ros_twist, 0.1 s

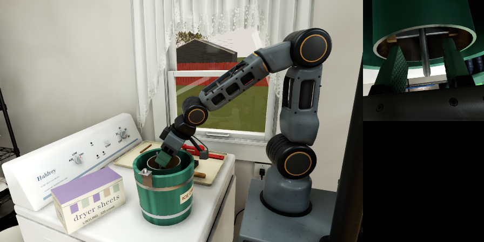R 452 125 193, 53 11 -84, -16 99 2, 46. Base. Camera 138 698 525, 38 -87 -31, -92 -39 -4

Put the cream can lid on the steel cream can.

twist: {linear: {x: -0.028, y: -0.027, z: 0.113}, angular: {x: 0.25, y: 0.06, z: -0.35}}
gripper: {position: 0.046}
cmd_vel: {linear: {x: 0.000, y: 0.000}, angular: {z: 0.00}}
